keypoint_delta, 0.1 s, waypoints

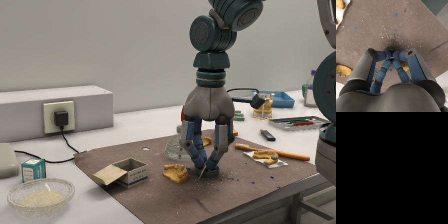R 89 274 707, 0 100 0, -91 0 -42, 13, tips 0 -16 158, 16 0 158, 0 16 157, -16 0 157. Camera 311, 1 24 97, 100 -2 0

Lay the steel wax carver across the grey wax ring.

R500500500504500502496500498t500500500i501500500m500501500r499500500
